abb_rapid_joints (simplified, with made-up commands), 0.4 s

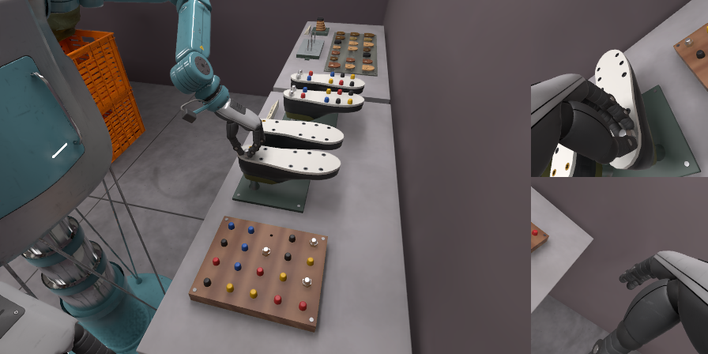R joints 29 35 -29 137 24 -107 46, 407 -197 240, 0 0 -100, 100 0 0, 96, tips 15 -12 123, 21 106 124, 4 106 125. L joints 72 73 -107 132 18 -70 101, 371 322 123, -1 0 -100, -94 -34 1, 8, tips 15 -34 124, 24 -56 125, 5 -58 125. Torso joints 402. Base. Camera 627 -218 586, -26 68 -68, 94 34 -1
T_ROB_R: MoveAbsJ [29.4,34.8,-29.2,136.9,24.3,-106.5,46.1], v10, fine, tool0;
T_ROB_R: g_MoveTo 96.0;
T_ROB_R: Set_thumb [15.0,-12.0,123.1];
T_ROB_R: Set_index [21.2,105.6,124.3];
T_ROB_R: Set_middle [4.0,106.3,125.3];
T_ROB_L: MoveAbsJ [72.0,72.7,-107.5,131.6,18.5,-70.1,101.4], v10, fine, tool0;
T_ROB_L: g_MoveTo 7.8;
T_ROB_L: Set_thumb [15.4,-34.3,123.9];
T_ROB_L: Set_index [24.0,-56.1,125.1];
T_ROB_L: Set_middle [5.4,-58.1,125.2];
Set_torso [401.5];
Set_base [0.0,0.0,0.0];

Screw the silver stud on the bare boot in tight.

T_ROB_R: MoveAbsJ [29.6,34.8,-29.2,136.9,24.3,-106.7,46.1], v10, fine, tool0;
T_ROB_L: MoveAbsJ [79.4,82.6,-113.4,124.1,33.6,-31.3,50.2], v100, fine, tool0;
T_ROB_L: g_MoveTo 0.0;
T_ROB_L: Set_thumb [16.3,-51.6,118.0];
T_ROB_L: Set_index [22.3,-48.8,122.2];
T_ROB_L: Set_middle [5.6,-48.9,121.0];
